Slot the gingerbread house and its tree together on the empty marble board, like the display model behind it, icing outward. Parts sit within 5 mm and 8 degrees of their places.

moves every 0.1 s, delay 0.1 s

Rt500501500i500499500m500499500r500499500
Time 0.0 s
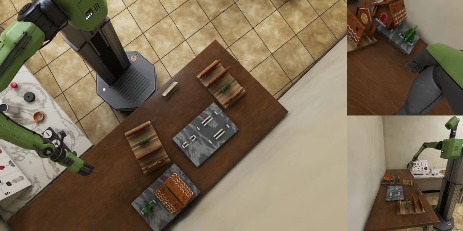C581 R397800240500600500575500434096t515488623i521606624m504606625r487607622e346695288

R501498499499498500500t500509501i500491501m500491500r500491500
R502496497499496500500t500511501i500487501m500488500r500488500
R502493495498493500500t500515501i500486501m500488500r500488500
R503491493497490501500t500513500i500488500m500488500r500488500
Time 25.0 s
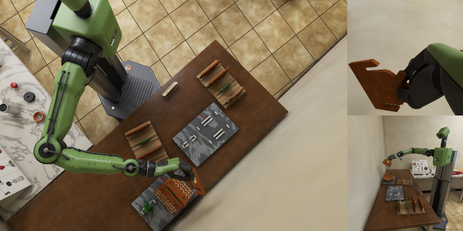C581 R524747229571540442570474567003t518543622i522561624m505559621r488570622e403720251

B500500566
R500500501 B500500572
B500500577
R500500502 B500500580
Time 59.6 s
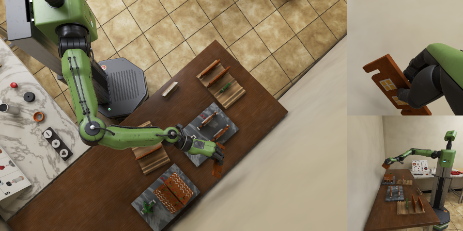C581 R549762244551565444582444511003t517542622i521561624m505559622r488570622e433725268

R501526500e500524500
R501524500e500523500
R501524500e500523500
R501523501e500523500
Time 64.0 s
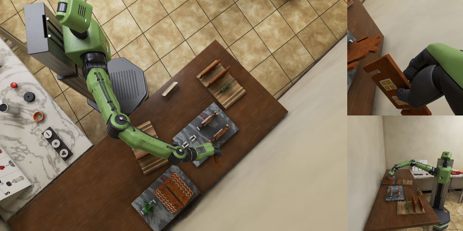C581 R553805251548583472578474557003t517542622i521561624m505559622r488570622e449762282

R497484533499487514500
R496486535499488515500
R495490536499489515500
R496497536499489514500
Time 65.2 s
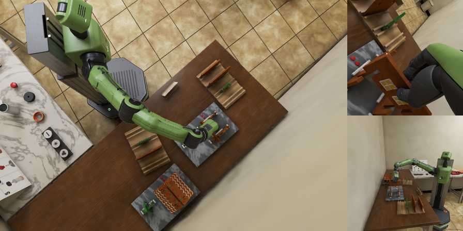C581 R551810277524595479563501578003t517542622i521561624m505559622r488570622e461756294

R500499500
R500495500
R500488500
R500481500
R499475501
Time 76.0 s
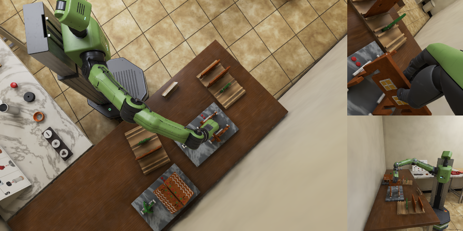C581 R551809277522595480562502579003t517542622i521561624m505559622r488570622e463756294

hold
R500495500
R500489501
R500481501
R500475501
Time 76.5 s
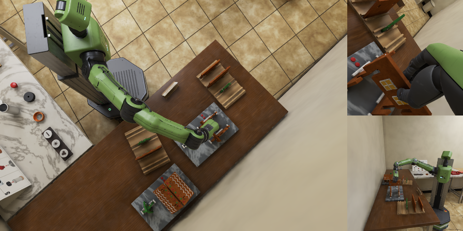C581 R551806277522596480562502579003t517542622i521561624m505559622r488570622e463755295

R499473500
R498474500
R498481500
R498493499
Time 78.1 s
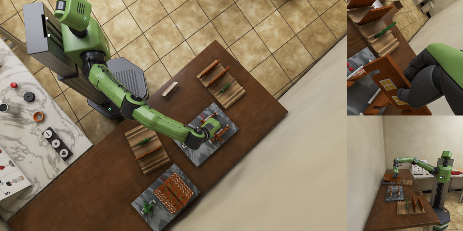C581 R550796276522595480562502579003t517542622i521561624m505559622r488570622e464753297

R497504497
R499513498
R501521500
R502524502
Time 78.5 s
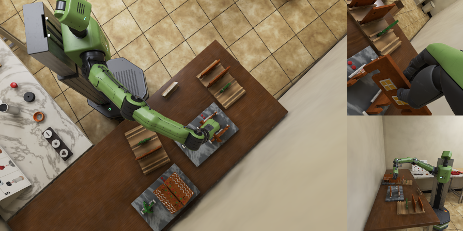C581 R550801276521596480562502579003t517542622i521561624m505559622r488570622e463754296

R502522503
R502518503
R502513503
R501507502
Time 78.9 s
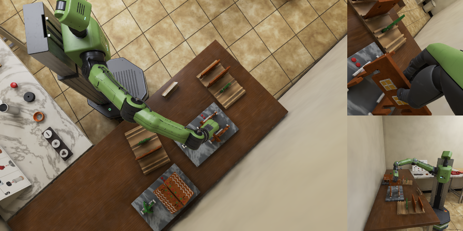C581 R551809277521596480562503579003t517542622i521561624m505559622r488570622e463756294

hold
R500500500
hold
R501500501
R502502502500500499500
R502505503
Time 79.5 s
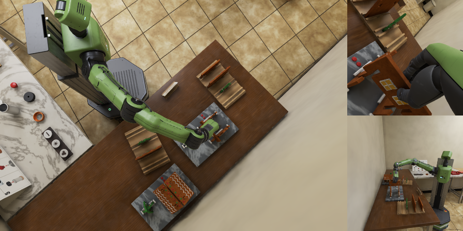C581 R551810277521596480562503578003t517542622i521561624m505559622r488570622e463756294

R501507502
R501508501500501500500
R500508500
R500509500
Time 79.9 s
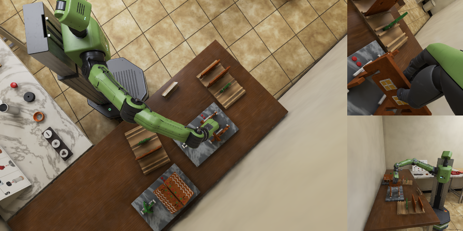C581 R552813278522595479563502578003t517542622i521561624m505559622r488570622e463756294

R500512501499500500500
R500515501
R500517501499500499500
R499518501
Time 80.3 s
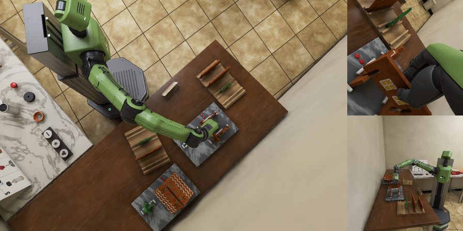C581 R552818278522595479563503578003t517542622i521561624m505559622r488570622e463758293

R499516500499501499500
R500514500
R500514501499501500500
R500515502499500500500
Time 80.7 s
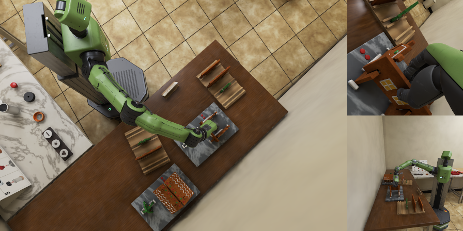C581 R552825278523595477564503577003t517542622i521561624m505559622r488570622e463759292

R499514501498500499500
R500513501
R500511501499501500500
R500509501499501500500
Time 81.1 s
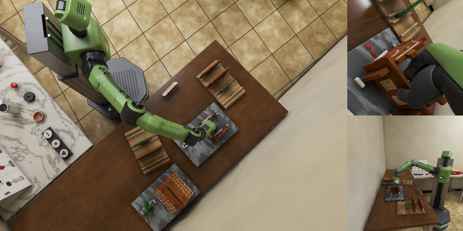C581 R552831278523594475564505577003t517542622i521561624m505559622r488570622e463761291

R500505501
hold
hold
Rt497489502i499503500m501504500
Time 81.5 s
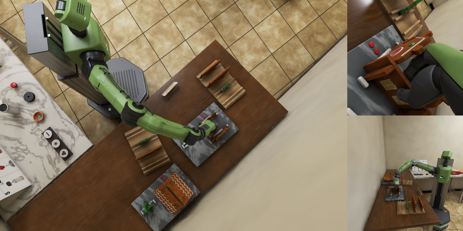C581 R552833278523594474565505576003t517542622i521561624m505559622r488570622e463761291

Rt497488502
Rt498487502m501504499
Rt498488501i499503499m500504499
Rt498493500i500505500m499506501
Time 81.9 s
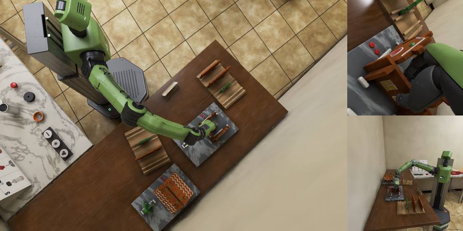C581 R552833278523594474565505576018t515530624i521564624m506563621r488570622e463761291

Rt498499500i501506501m499507502
Rt499503500i501506501m499504502
Rt500504500i501504501m499501502
Rt500503500i500503501m499500501
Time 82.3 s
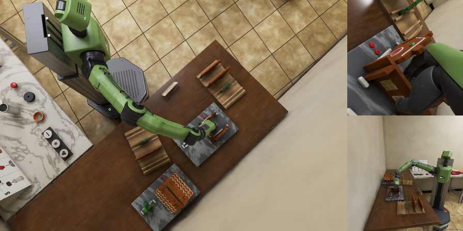C581 R552833278523594474565505576027t513528624i521571624m505569623r488570622e463761291

Ri500501501m500500502
Rm500501501
Rt500501500m500501501
R500498500
R499492502502499500500
R497485504503498501500
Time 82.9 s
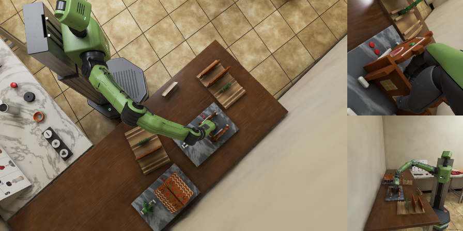C581 R552832278523594474564505576026t513530624i521572625m504570625r488570622e462761291

R495478506505497502500
R495473506505497502500
R497469504504497501500
R499467502502498501500
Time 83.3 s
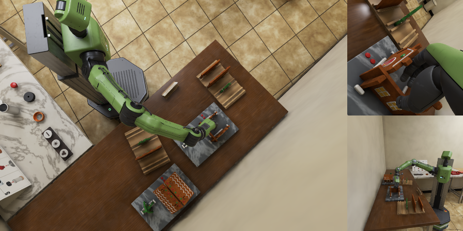C581 R550823281522596482561501579026t513531624i521572625m504570625r488570622e461758291

R499466501502498501500
R498468501501498501500
R492475501500493502500
R485483501499488503500
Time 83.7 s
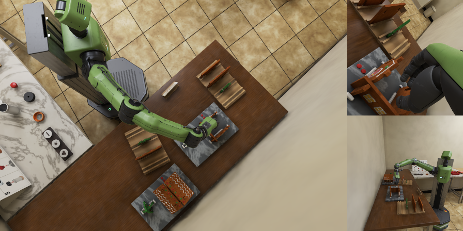C581 R549809281522596484558500581026t513531624i521572625m504570625r488570622e461754294

R481494501499484503500
R480501501499483503500
R481505501500483502500
R483505502500484502500
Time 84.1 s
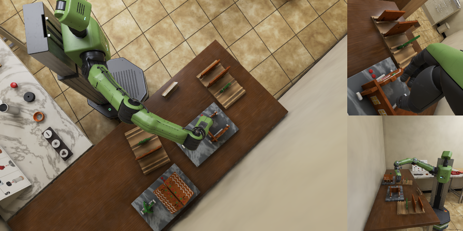C581 R541807282521597488538503592026t513531624i521572625m504570625r488570622e461755292

R485503502500486502500
R487501501500489502500
R490499501500491502500
R493498501500494501500
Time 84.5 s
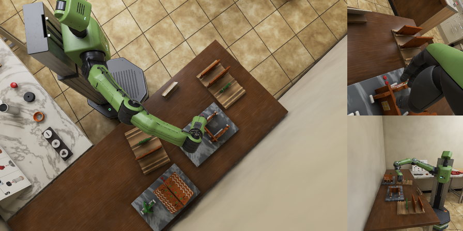C581 R536808282521598492520504598026t513531624i521572625m504570625r488570622e461756292

R496498501500497501500
R498499500500499500500
hold
hold
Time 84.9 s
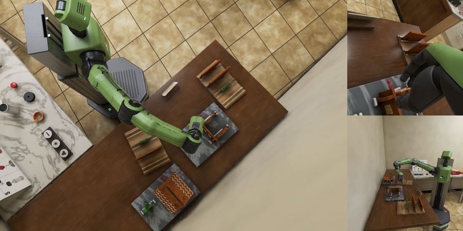C581 R534808282520598493515504599026t513531624i521572625m504570625r488570622e461756292

B500500501
B500500508
B500500521
R501500502 B500500537
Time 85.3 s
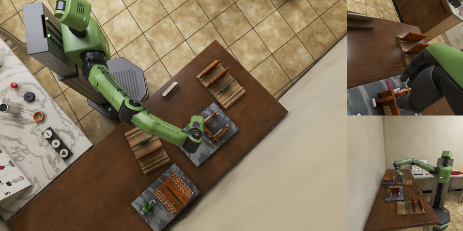C581 R536808286521598494513503599026t513531624i521572625m504570625r488570622e463756294

B500500551
R501499503 B500500562
B500500569
B500500574
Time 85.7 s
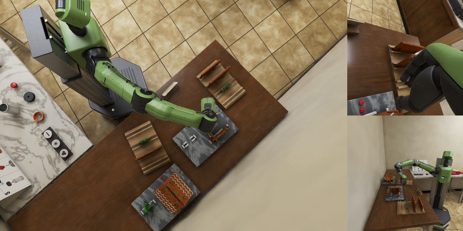C581 R552808314521598498496503600026t513531624i521572625m504570625r488570622e478756309

R500500501 B500500575
B500500572
B500500567
B500500559
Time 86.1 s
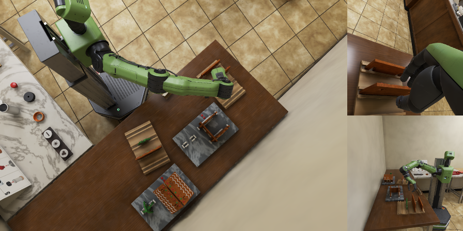C581 R564808351521598502475504597026t513531624i521572625m504570625r488570622e492756331

B500500547
B500500533
R499500498 B500500518
hold
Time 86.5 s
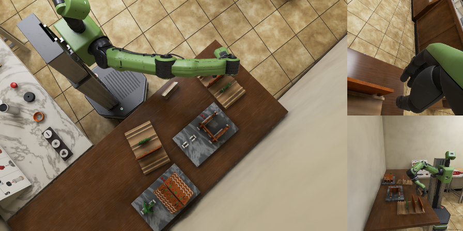C581 R567808370521598504465504594026t513531624i521572625m504570625r488570622e497756341

R500500497
hold
hold
hold
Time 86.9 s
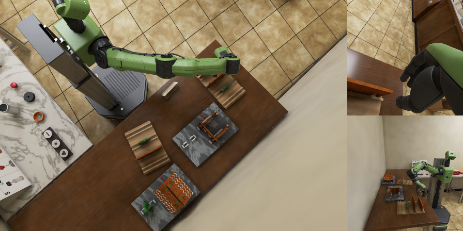C581 R567808370521598504465504594026t513531624i521572625m504570625r488570622e498756342

hold
R500503500e500504500
R500508500e500508500
R500509500e500510500
R500505500
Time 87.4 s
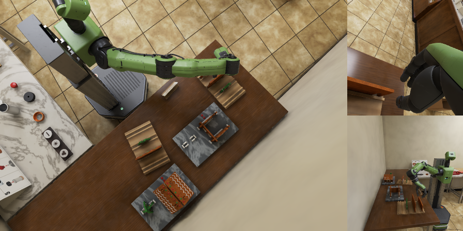C581 R567810370521598504465504594026t513531624i521572625m504570625r488570622e498759342

hold
hold
hold
hold
R498502499500497500500t502494500i500497500
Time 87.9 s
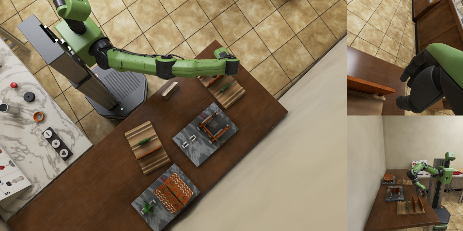C581 R567811370521598504465504594026t513531624i521572625m504570625r488570622e498759342

R495503498500494500500
R492501496500492501500
R490499495500490502500
R487497495500487502500
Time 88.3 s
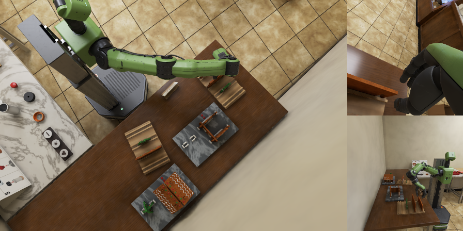C581 R565811369520598506457503590030t515525624i521569625m504570625r488570622e498760342

R486496494500484502500
R485495494500483503500
R485496494500483503500
R487503495500483503500
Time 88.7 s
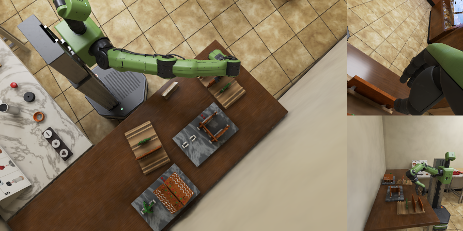C581 R559810366515598510437501578030t515525624i521569625m504570625r488570622e499761344

R490512496501485502500
R495522499502491501500
R499528501502497500500
R501525503502499498500
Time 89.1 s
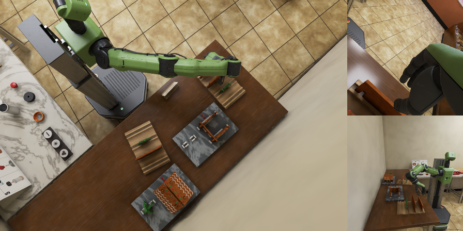C581 R555816365511598514425499566030t515525624i521569625m504570625r488570622e501764345

R502518503502500497500
R501509502
hold
hold
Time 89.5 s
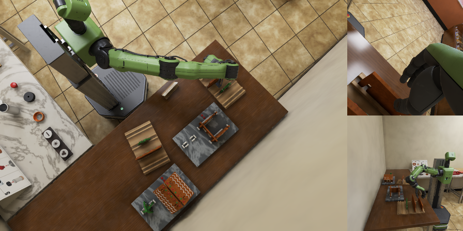C581 R556822366513598516425499566030t515525624i521569625m504570625r488570622e501765343

R501508503501500498500
R503516505503500496500
R504520505504500494500
R504519504505500494500
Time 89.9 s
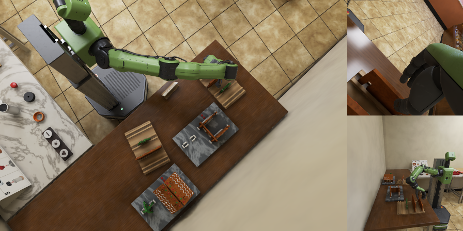C581 R557827368517597519425500566030t515525624i521569625m504570625r488570622e500766341

R503517504504501494500
R502513503503501496500
R501507502502500497500
hold
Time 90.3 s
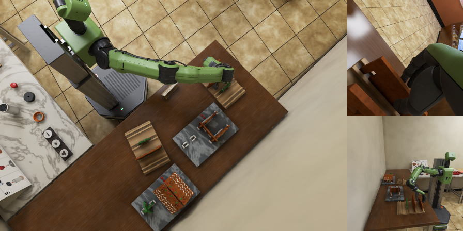C581 R558833369524594524425502566030t515525624i521569625m504570625r488570622e500767338

R500500500500500500500
hold
Rt501508500i500497500m500496501
Rt501511499i501492498m500493497
Rt502514497m500493497
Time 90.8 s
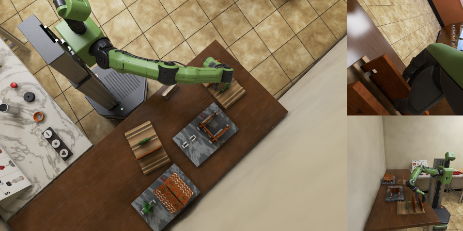C581 R558833369524594524425503566021t516530624i521566625m504567625r488570622e500767338

Rt502515496i501493498m500493497
Rt502514496i500493498m500493497
Rt502511497i499493498m500493497
Rt501512496m501493497
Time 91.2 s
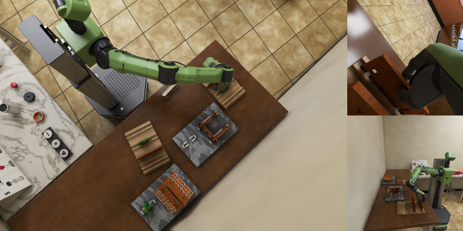C581 R558833369524594524425503566004t517541622i522561623m504559622r488570622e500767338

Rt501514495m501493497
Rt501514494m501494497
hold
Ri500493497
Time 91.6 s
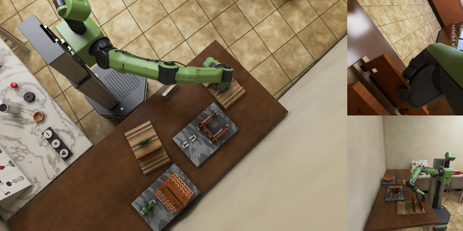C581 R558833369524594524425503566003t518542622i522561624m505559622r488570622e500767338

hold
hold
R500492500
R500484500
R500476501501500500500
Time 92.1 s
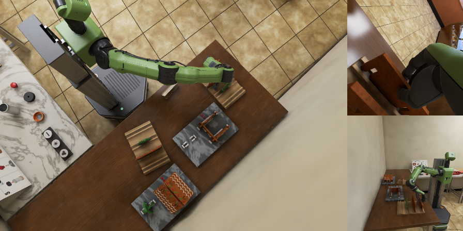C581 R559830369524594524425502566003t518543622i522562623m505559621r488570622e499766338

R500470500501500501500
R499463497503502501500
R497457493505505502500
R494452489508507502500
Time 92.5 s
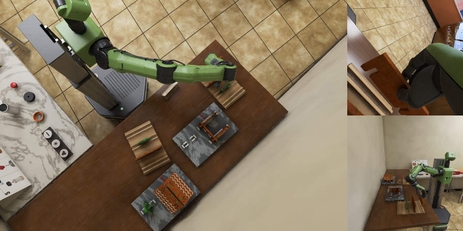C581 R558815368523593528427498568003t518543622i522562623m505559621r488570622e497762337

R491449487510508502500
R489448485512508503500
R487449483512508503500
R485450481513507503500
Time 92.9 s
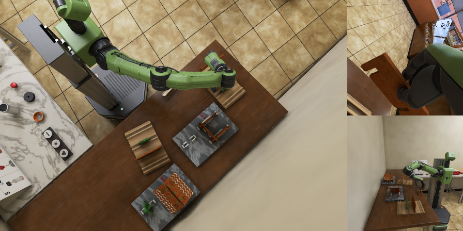C581 R554794362524589539436484575003t518543622i522562623m505559621r488570622e491759327

R483452479513507504500
R481453478513506504500
R479454477513506504500
R478456475513505504500
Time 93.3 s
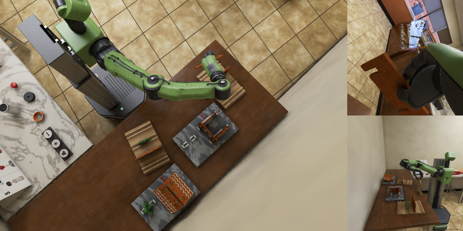C581 R547773353524581553445466576003t518543622i522562623m505559621r488570622e484758318

R476458474513504503500
R475459473513504503500
R474460472512504503500
R473461471512504503500
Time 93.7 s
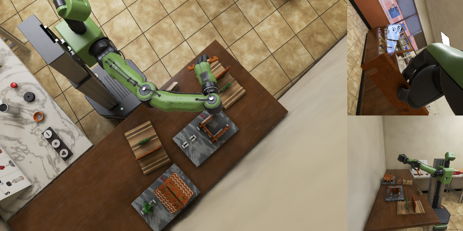C581 R536755342524571566451450572003t518543622i522562623m505559621r488570622e477760310

R472463471511504503500
R473465471510505503500
R474467473509505502500
R476471477507505501500
